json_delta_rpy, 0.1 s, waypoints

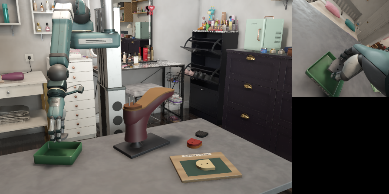R 279 657 87, 0 1 -100, 34 94 1, 50, tips 15 14 125, 21 78 126, 4 79 125. Base. Camera 340 1597 473, -38 -89 -26, -92 40 -1

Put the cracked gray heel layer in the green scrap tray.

{"arm": {"position": {"x": 4.7, "y": -1.6, "z": -15.7}, "rotation": {"roll": 0.1, "pitch": 0.1, "yaw": -0.3}, "grip": 0.37, "thumb": {"thumb_x": 0.2, "thumb_y": 12.9, "thumb_z": -1.3}, "index": {"index_x": 0.3, "index_y": -7.5, "index_z": -0.5}, "middle": {"middle_x": 0.3, "middle_y": -5.6, "middle_z": -1.0}}}
